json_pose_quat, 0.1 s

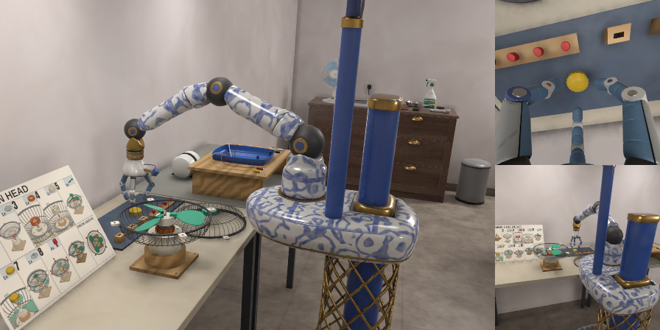R 657 21 58, 1 1 -100, 65 76 1, 57, tips 0 -37 147, 32 18 147, -32 18 147. Base. Camera -200 1497 682, 28 -92 -28, -95 -30 4
{"arm": {"position": [0.657, 0.021, 0.058], "rotation": [0.005, 0.345, 0.938, 0.005], "gripper": 0.057, "thumb": [0.000, -0.037, 0.147], "index": [0.032, 0.018, 0.147], "middle": [-0.032, 0.018, 0.147]}, "base": [0.000, 0.000, 0.000]}

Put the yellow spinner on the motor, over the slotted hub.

{"arm": {"position": [0.658, 0.021, 0.053], "rotation": [0.002, 0.341, 0.940, 0.003], "gripper": 0.058}}
